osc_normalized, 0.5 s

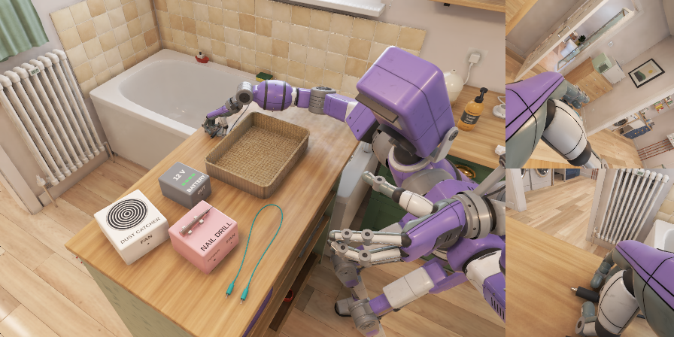R 577 -546 -2, 20 32 -93, 84 -54 0, 12, tips 17 28 106, 18 66 108, 6 43 75, -10 40 66. L 396 274 499, 74 -67 -10, -65 -74 14, 96, tips 15 12 123, 21 -106 124, 4 -106 125, -13 -107 122. Base. Camera 583 564 886, -10 -71 -70, -99 16 -2

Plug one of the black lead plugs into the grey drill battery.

[-0.001, 0.000, -0.023, 0.000, 0.000, 0.000, 0.90, 0.004, 0.030, 0.002, 0.004, -0.034, -0.002, 0.000, 0.000, 0.000, 0.000, 0.000, 0.000, 0.000, 0.000, 0.000, 0.000, 0.000, 0.000, -1.00, 0.000, 0.000, 0.000, 0.000, 0.000, 0.000, 0.000, 0.000, 0.000, 0.000, 0.000, 0.000, 0.000, 0.000, 0.000]
